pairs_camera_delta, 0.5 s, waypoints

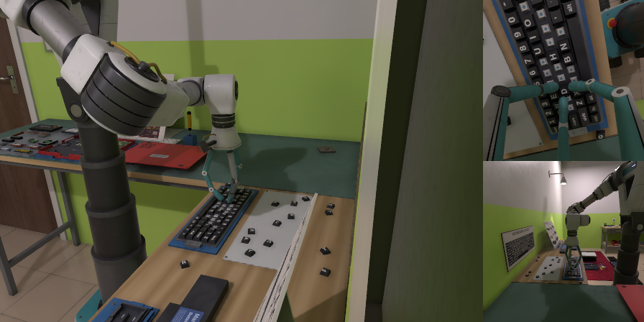R -39 98 984, 3 93 37, -42 -32 85, 18, tips 0 -16 199, 13 8 199, -13 8 199. Base. Camera 474, -3 -93 -37

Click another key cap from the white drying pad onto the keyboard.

position x=-1 y=-3 z=+1 grip=-14 thumb thumb_x=+0 thumb_y=+6 thumb_z=+0 index index_x=-8 index_y=-4 index_z=+0 middle middle_x=+8 middle_y=-4 middle_z=+0
